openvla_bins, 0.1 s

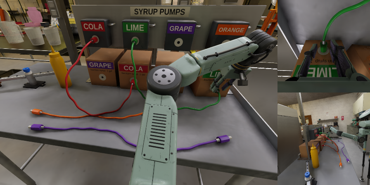R 401 -27 627, 1 55 83, -100 -3 3, 40. Camera 430, 0 -82 -57

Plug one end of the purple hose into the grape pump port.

125 129 118 128 138 134 85
